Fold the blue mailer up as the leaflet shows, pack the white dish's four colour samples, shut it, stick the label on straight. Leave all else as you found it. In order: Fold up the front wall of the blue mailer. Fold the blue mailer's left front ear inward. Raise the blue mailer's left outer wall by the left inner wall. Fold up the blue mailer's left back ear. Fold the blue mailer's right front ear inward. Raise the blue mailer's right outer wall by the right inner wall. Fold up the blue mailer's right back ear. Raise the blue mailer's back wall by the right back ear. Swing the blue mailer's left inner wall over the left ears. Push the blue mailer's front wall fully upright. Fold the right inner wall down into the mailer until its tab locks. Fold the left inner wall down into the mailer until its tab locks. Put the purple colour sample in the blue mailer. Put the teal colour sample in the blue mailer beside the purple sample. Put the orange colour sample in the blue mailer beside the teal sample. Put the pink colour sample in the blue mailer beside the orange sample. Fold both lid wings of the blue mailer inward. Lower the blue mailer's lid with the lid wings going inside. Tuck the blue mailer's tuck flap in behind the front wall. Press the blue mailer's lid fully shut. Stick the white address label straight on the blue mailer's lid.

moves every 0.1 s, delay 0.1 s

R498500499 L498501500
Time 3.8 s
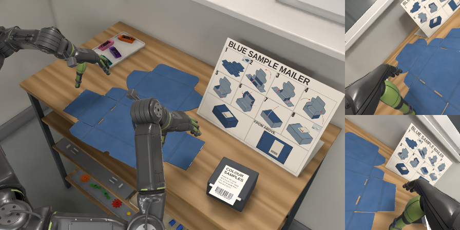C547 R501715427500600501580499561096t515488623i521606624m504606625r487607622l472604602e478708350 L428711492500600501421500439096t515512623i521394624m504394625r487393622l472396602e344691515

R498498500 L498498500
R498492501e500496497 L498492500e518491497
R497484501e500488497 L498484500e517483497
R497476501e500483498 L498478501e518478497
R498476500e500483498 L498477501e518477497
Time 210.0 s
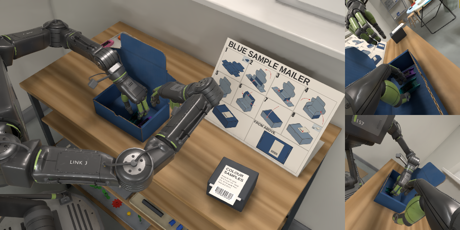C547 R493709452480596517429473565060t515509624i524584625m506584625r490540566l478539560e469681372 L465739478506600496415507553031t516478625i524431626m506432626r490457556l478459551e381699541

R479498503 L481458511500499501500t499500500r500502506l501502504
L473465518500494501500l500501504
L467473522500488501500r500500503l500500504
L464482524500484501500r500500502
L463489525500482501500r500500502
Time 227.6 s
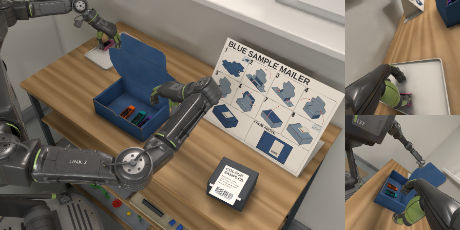C547 R492709453480596517429474565060t515509624i524584625m506584625r490540566l478539560e469681372 L429744580500600499401500510040t515481625i524426625m506426625r490460566l478461560e331687553

L511498494
L505492496
L499486499
L491484506
L486487513
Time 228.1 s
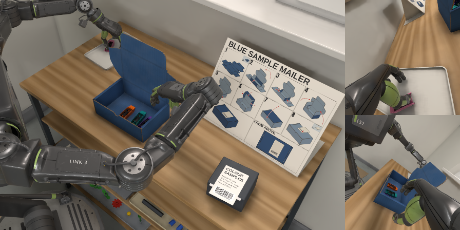C547 R492709453480596517429474565060t515509624i524584625m506584625r490540566l478539560e469681372 L433741578500600499401500510040t515481625i524426625m506426625r490460566l478461560e334687553

L483492516e524502502
L483496516
L489498510
L495500502
hold
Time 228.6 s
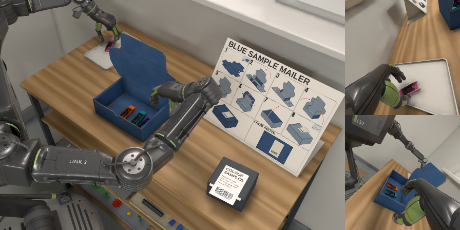C547 R492709453480596517429474565060t515509624i524584625m506584625r490540566l478539560e469681372 L427736585500600499401500510040t515481625i524426625m506426625r490460566l478461560e331685553

L498500498
L498501499
L498506499500501500500
L499511498500502500500
L499513498501502499500
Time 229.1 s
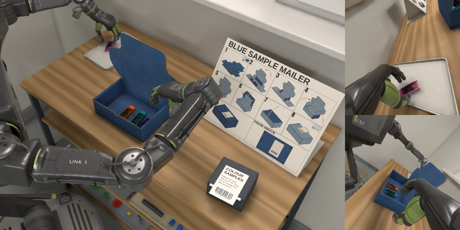C547 R492709452480596517429474565060t515509624i524584625m506584625r490540566l478539560e469681372 L427737585500600499401500511040t515481625i524426625m506426625r490460566l478461560e332685553

L499512498501503499500
L498513498501503500500
L499512499501502500500
L499508499
hold
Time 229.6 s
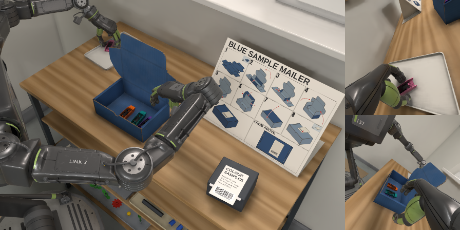C547 R492709453480596517429474565060t515509624i524584625m506584625r490540566l478539560e469681372 L427744585500600500401500516040t515481625i524426625m506426625r490460566l478461560e333688553

L498501498
hold
Lt500494500i500505500m500504500
hold
L498501498500500499500i500505500m500504500
Lt500493499i500505500m500504500
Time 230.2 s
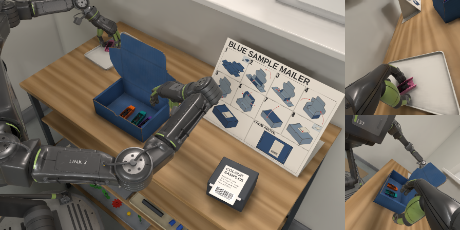C547 R492709452480596517428474565060t515509624i524584625m506584625r490540566l478539560e469681372 L427744585500600500401500516036t515480625i524430625m506429625r490460566l478461560e333688553

Li500505500m500504500
Li500505500m500504500
Lt500495500i500505500m500504500
Lt500495500i500505500m500504500
Lt500495500i500505500m500504500
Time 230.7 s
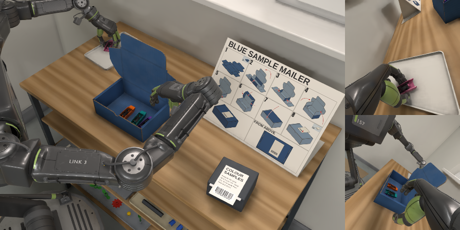C547 R492709453480596517428474565060t515509624i524584625m506584625r490540566l478539560e469681372 L427744585500600500401500516025t515476625i524437626m506435625r490460566l478461560e333688553

Lt500499500i500500499m500505501
Lt501493498i499502499m500501499
Lt501486497i499505498m500503498r500499498l501499498
Lt502479495i499508498m499505497r500500497
Lt502480495i499508498m499507497r500500497l501500497
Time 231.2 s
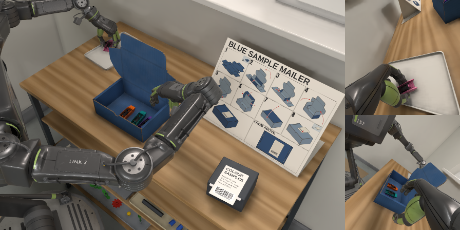C547 R492709453480596517428474565060t515509624i524584625m506584625r490540566l478539560e469681372 L427744585500600500401500516023t515476625i523439625m507437625r490460565l479461559e333688553

Li499509497r500500497l501500497
Lr500500497
Lr500500497l500500498
Lr500500497l500500498
hold
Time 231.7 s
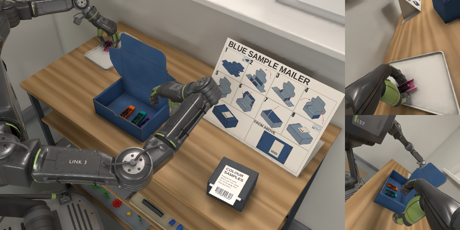C547 R492709453480596517428474565060t515509624i524584625m506584625r490540566l478539560e469681372 L427744585500600500401500516021t515475625i524439625m506437625r490460560l479460555e333688553

Lr500499497l500499498
hold
hold
L497481494500501500500r500499499l500499498
L495461488500502500500
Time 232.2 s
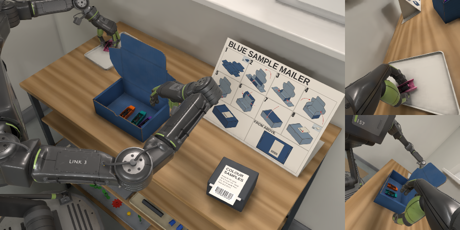C547 R492709453480596517428474565060t515509624i524584625m506584625r490540566l478539560e469681372 L427742584500600500401500517021t515474624i524439625m506437625r490459557l478459552e333687553

L491453478501503501500
L487461468501505502500i498509497r499499499
L484471461501506502500
L483479456501506502500
L482487454501506502500
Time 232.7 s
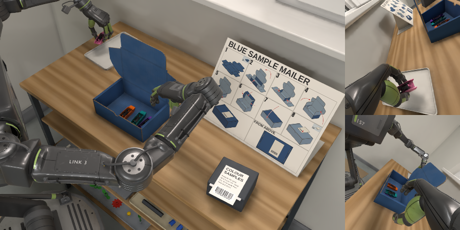C547 R492709452480596517429473565060t515509624i524584625m506584625r490540566l478539560e469681372 L422724570497600502403496525021t515474624i524439625m506437625r490458556l478459551e325681553

L482491452500506502500
L484494451500506502500
L487495449501506503500
L492495448501506503500
L498495449500506502500
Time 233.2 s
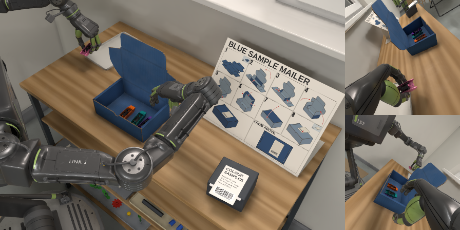C547 R492709453480596517428474564060t515509624i524584625m506584625r490540566l478539560e469681372 L414719541492600505407490536021t515474624i524439625m506437625r490458556l478459551e316678550

L506495448500507502500e546511513
L513495449501507503500e559511514
L520494452501506503500e568513513
L526495454500506502500
L531495458500506502500
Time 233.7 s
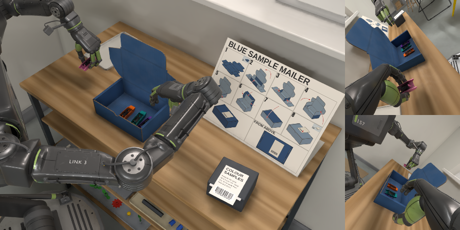C547 R492709453480596517428474564060t515509624i524584625m506584625r490540566l478539560e469681372 L420717518488599507412486546021t515474624i524439625m506437625r490458556l478459551e330680554

L535496461501505502500
L537500463501504501500
L537504463
L535513466500501500500
L532523469
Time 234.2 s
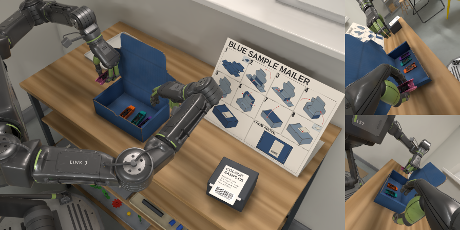C547 R492709452480596517429474565060t515509624i524584625m506584625r490540566l478539560e469681372 L442718497486599509416483551021t515474624i524439625m506437625r490458556l478459551e368684550

L525535475e539519482
L517542482e528521484
L508543490
L502538495
L499528498
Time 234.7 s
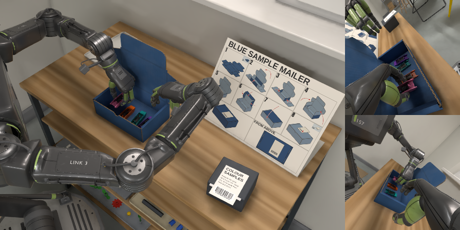C547 R492709452480596517429473565060t515509624i524584625m506584625r490540566l478539560e469681372 L450738489486599509416483552021t515474624i524439625m506437625r490458556l478459551e377693545

L498520499
L498511500
Lt501480495i499507498m500504500r500499500
hold
hold
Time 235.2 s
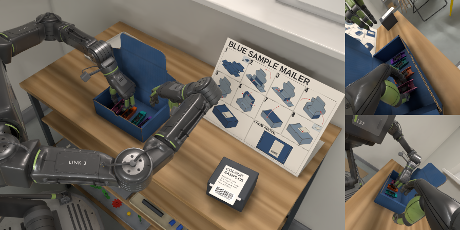C547 R492709452480596517428474564060t515509624i524584625m506584625r490540566l478539560e469681372 L451742489487599508416485552021t515476625i524440625m506440624r490457556l478459551e376695545

L496504500
L495503501
L493504502500500500500
L492505503499500499500
L493506502
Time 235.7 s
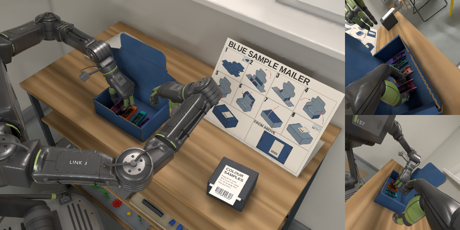C547 R492709452480596517428473565060t515509624i524584625m506584625r490540566l478539560e469681372 L450742489489599508416487552021t514475625i524440625m506438625r490457556l478459551e374695545

L496507501
hold
hold
hold
Lt501485496i499507498m500504498
Lt500495499i500502499m500501499
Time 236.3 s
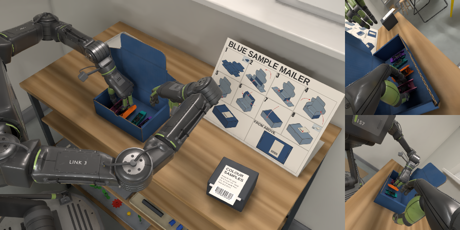C547 R492709452480596517428474565060t515509624i524584625m506584625r490540566l478539560e469681372 L449743490490599507415487552021t514475625i524440625m506439625r490457556l478459551e372696546

Lt500501500i500499500m500499500
Lt500503500i500496500m500496500
Lt500504500i500494500m500494501
Lt500504499i500490500m500488501r500502503l500501504
Lt501502499m500486501r500503504l500501503
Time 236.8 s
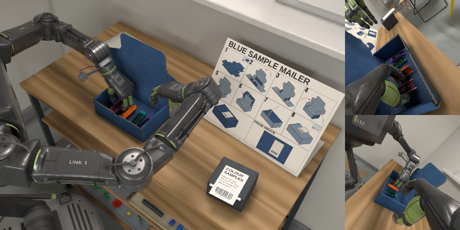C547 R492709452480596517428474565060t515509624i524584625m506584625r490540566l478539560e469681372 L449743490490599507415487552027t514479625i524436625m506439624r490457556l478459551e372696546

Lt501498499m500485502r500500505l501502505
Lt500497500m500488502r500500503l501500503
Lm500490502r500500502l500500503
L498500499t500498500m500491502r500500502l500500503
L496482500t500498500m500492502r500500502l500500502
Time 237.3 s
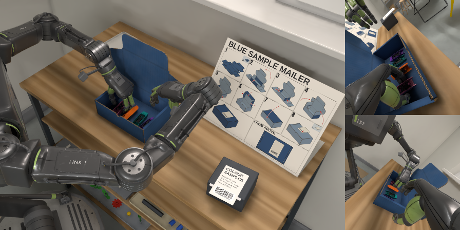C547 R492709452480596517428474565060t515509624i524584625m506584625r490540566l478539560e469681372 L449743490489599507415487552035t515479624i524429625m506429624r490459562l478460556e372696546

L494462501500500500500m500495502r500500502
L490451503498501497500t500500501m500504500r500500502l501500501
L485452506496501494500t500501500m500507499
L479457510493501489500m500507499e476490509
L474463513490502486500r500501501l500501501e461494511
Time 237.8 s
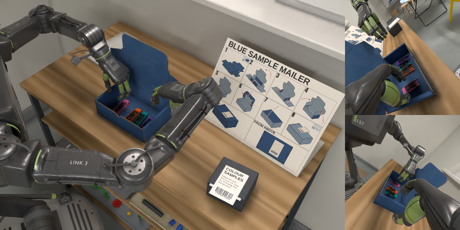C547 R492709452480596517429473565060t515509624i524584625m506584625r490540566l478539560e469681372 L446725492494600505415492553036t515478625i524429625m506425626r490459565l479460559e368689549

L469469517489502485500
L468477518490501486500
L479487512494500491500
L492496504
L499500499
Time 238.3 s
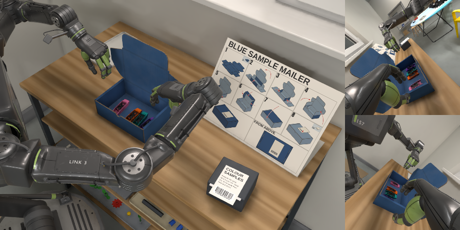C547 R492709453480596517428474565060t515509624i524584625m506584625r490540566l478539560e469681372 L433710500518598489418521554034t515478624i524429625m506428625r490460566l478461560e337684554

hold
hold
R483498501 B500499501
L499500499500501499500 B500498502
R482498501501495498500 L501500499 B500497504
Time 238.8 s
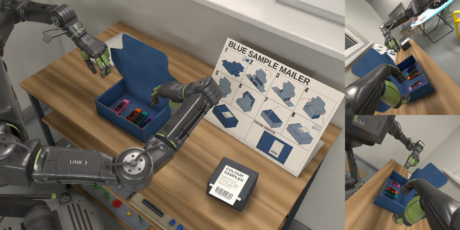C547 R492709452480596517429474565060t515509624i524584625m506584625r490540566l478539560e469681372 L433711499517598489418521554034t515478624i524429625m506428625r490460566l478461560e337684554

R482499500 L501500500500501500500 B499496506
R482499499501496498500 L501500500500501500500 B499495508
R483499499 L502500500500502500500 B499493509
R483499499500496498500 L502500500500502500500 B499492510
R484499498500497498500 L503500501500502500500 B499491512
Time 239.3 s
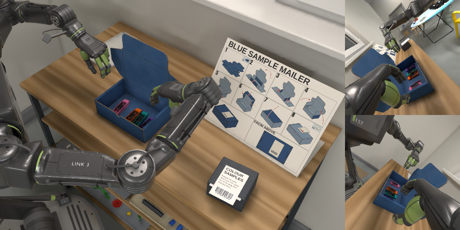C547 R492709453480596518428473565060t515509624i524584625m506584625r490540566l478539560e471682371 L433711499517598488419521554034t515478624i524429625m506428625r490460566l478461560e336685551

R484499497501498498500 L503499501500502500500 B499490514
R485499497501498498500 L504500501500503500500 B498489515
R486499496501499498500 L504500501500503499500 B498489516
R488498497500500499500 L504500503500503499500 B498488516
R490499500500500499500 L505501507500504500500 B498487518
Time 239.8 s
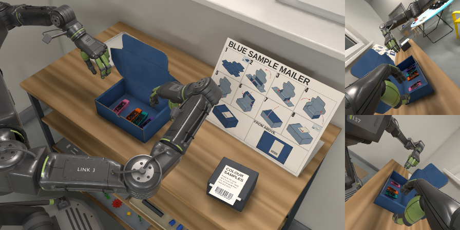C547 R491709451481596518428473564060t515509624i524584625m506584625r490540566l478539560e476682368 L433710497518598489418521554034t515478624i524429625m506428625r490460566l478461560e333686543

R497501504499503500500 L506503512499504500500 B498486519
R506504506499507501500 L507505515499503500500 B498485521
R508504502499508501500 L507504513499504500500 B499485522
R502501496499506500500 L504501506500504500500 B499483523
R495497492500505499500 L500499502500504499500 B499481524
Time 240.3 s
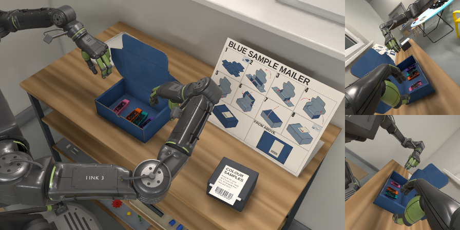C547 R492710453480596517428473564060t515509624i524584625m506584625r490540566l478539560e480683369 L434711500517598488418520554034t515478624i524429625m506428625r490460566l478461560e331688536

R494497491500505499500 L500498502501504499500 B499481525
R498500492500505499500 L504500503500505499500 B498483523
R501502497500505500500 L509502507499505500500 B497484521
R501503498500504500500 L509504508500504501500 B497484522
R500502496500504500500 L508502506500504500500 B498484523
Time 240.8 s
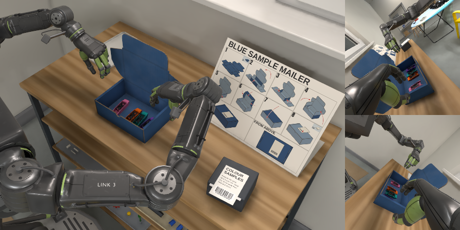C547 R492709452481597518428474564060t515509624i524584625m506584625r490540566l478539560e490683364 L433710499518598489418521553034t515478624i524429625m506428625r490460566l478461560e331689523

R499500494500505500500 L506500503500505499500 B498484523
R497499493500505500500e500500493 L504500503500505500500 B498484522
R497499494500504500500 L504501504500504500500 B497484522
R498499495500504500500 L505501504500504500500 B498484522
R497501495500504500500 L505501504500504500500 B498484522
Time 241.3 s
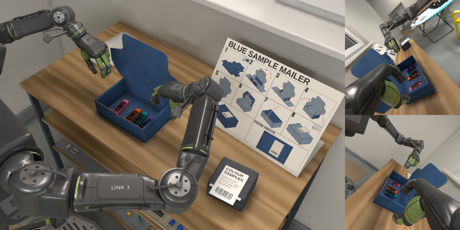C547 R493709452480596518428473564060t515509624i524584625m506584625r490540566l478539560e496683362 L433710499517598489418521553034t515478624i524429625m506428625r490460566l478461560e331690515

R498501495500504500500 L505501504500504499500 B498485520
R498501495500504500500 L504501504500504499500 B498486519
R497499495500504499500 L503500503500503500500 B498486518
R497499496500503499500 L503500503500503500500 B498487518
R498500496500503500500 L503501502500503500500 B499488517
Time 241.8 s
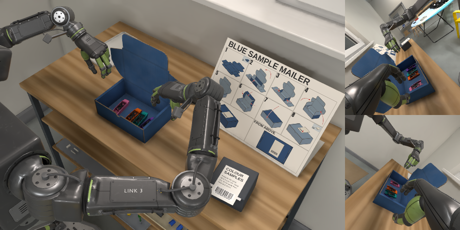C547 R493709453480596518428473564060t515509624i524584625m506584625r490540566l478539560e504683359 L433710499517598489418521553034t515478624i524429625m506428625r490460566l478461560e332691506

R498501497500503500500 L503501502500503500500 B499489515
R498501497500503500500 L502501503500502500500 B499490513
R498500497 L501501502500502499500 B499491512
R497499497500502500500 L500501501500502499500 B499493511
R497500498 L500501501500502500500 B499494509
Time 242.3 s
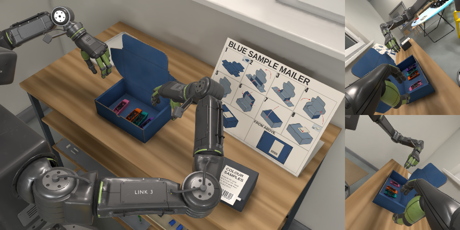C547 R493709453480596518428473563060t515509624i524584625m506584625r490540566l478539560e509683359 L433710499517598489418521553034t515478624i524429625m506428625r490460566l478461560e334691500

R497500498500502499500 L500501502 B499495507
R498500498 L500501501 B499495506
L500501500500501499500 B499497504
B500498502
hold
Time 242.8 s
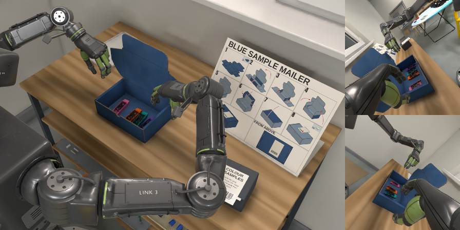C547 R493709453480596518427473563060t515509624i524584625m506584625r490540566l478539560e512683358 L433711499517598489417521552034t515478624i524429625m506428625r490460566l478461560e334691497

hold
hold
hold
R500498502505496496500 L497496503505504496500t500509500i500491500m500491500
R503496505510492492500 L496491507509509493500t500513500i500487500m500487500
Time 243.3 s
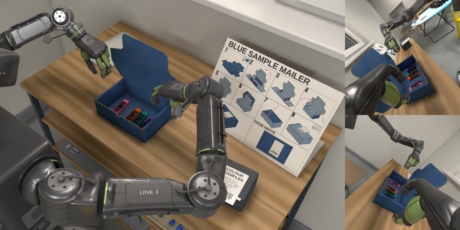C547 R493709453480596518427473563060t515509624i524584625m506584625r490540566l478539560e512683358 L433711499518598489418521553034t515478624i524429625m506428625r490460566l478461560e335691497

R505495507512490490500 L495489510510511492500
R505495508512490489500 L495490511510511491500
R504496508512490490500 L496492512511510491500
R504496508512489490500 L497493513511510491500
R505497508512490490500 L499494513511511491500
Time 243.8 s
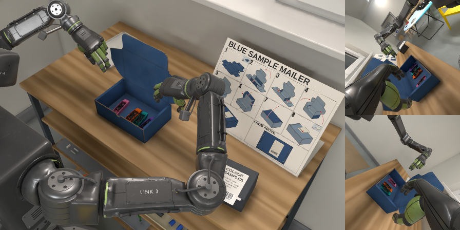C547 R497706457492593535414476545060t515509624i524584625m506584625r490540566l478539560e512684360 L432705505531595502432521570060t515491624i524416625m506416625r490460566l478461560e335690497

R505497508511490490500 L500496513510511491500
R504498509511490490500 L500498513510510492500
R503497509512490490500 L501500513510510492500
R502498510512490490500e498503510 L503502512511511491500
R500498512511490490500 L505504512511511491500
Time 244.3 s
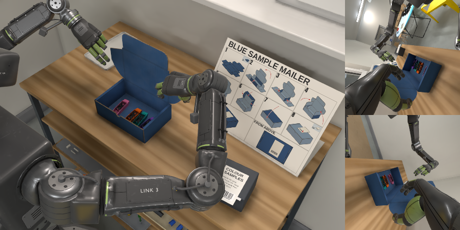C547 R501704463501584554404486523060t515509624i524584625m506584625r490540566l478539560e511685363 L434703512547587512450515585060t515491624i524416625m506416625r490460566l478461560e337691497

R494497521508494493500 L508505511510510492500
R489497527504497496500 L513505507509509492500
R490498519 L522504498506506495500
R494498507 L528503490e541496500
R498499499 L519501490e533494500
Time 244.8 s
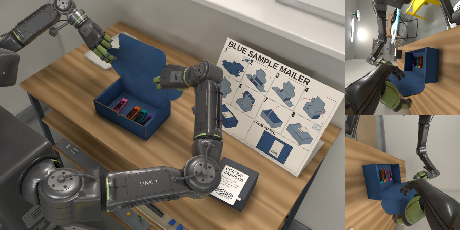C547 R499703474503577563401495511060t515509624i524584625m506584625r490540566l478539560e510685372 L442704517561577517467505594060t515491624i524416625m506416625r490460566l478461560e344693497

L506500495
hold
hold
hold
hold
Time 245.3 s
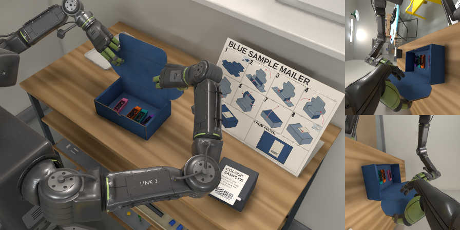C547 R499703474503577564401495512060t515509624i524584625m506584625r490540566l478539560e510685372 L447704515561577517467505594060t515491624i524416625m506416625r490460566l478461560e348692497

L497501499
R497501500 L496502500
R497501500 L497501500500500499500
L497501500
hold
hold
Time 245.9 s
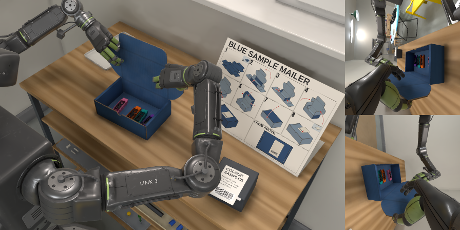C547 R499703474503577564401495512060t515509624i524584625m506584625r490540566l478539560e510685372 L447705515561577517467505594060t515491624i524416625m506416625r490460566l478461560e348692497

R502500497 L497500500499498500500
R507500497500499500500 L495500500499496500500
R510500502500497500500 L494501501499496500500
R508500509499494500500 L494501501499496500500
R501500513499494500500 L495501501499496500500
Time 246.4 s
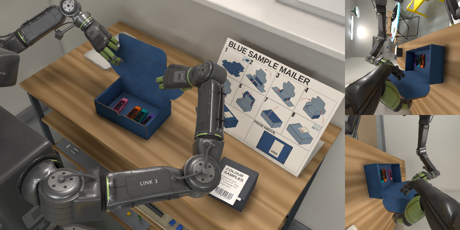C547 R503703474501577564401494508060t515509624i524584625m506584625r490540566l478539560e509684376 L446705515560578519463506593060t515491624i524416625m506416625r490460566l478461560e345692497

R493500512499496500500 L495501501498496500500
R488500509 L494500501498496500500
R486500506 L494500500499496500500
R490500502500500500500
R495500500
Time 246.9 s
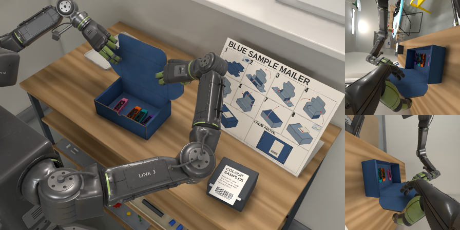C547 R500703480497578563400494503060t515509624i524584625m506584625r490540566l478539560e507684381 L444704516558579521457507590060t515491624i524416625m506416625r490460566l478461560e343693497

hold
hold
R493500499501505500500t500506500i500494500m500495500 L497501496499494499500t500493500i500505500m500506500
R490499498501509502500t500510500i500490500e502505491 L497500492498489498500m500510500
R491498496500513504500t500499500i500495500m500495500e504503489 L496499492496487497500t500499500i500505500m500505500
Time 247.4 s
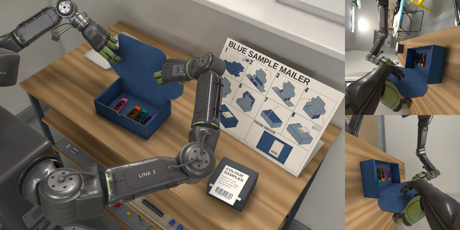C547 R499703480498577563400493506058t515510624i524583625m506583625r490540566l478539560e507685380 L444705516557579523453508588058t515490624i524417625m506417625r490460566l478461560e341693497

R494498497499515506500t500496500i500495500m500495500 L497499495494486497500i500505500m500505500
R495498497498516508500m500495500 L497500496492485498500i500505500
R496498498498516509500t501509499i500496499m500496499 L497499496492485498500t502491500i500503500m500504499l501500499
R495498497498516508500t503529496i499489498m499489497r500501498l501501498 L497500496492484498500t503472495i499510498m499512496r500500498l501499498
R494498497498516508500t505544488i498482496m499482494r500500497 L498499495492484498500t505457488i498517496m499519493r500500497l501500497e505498501
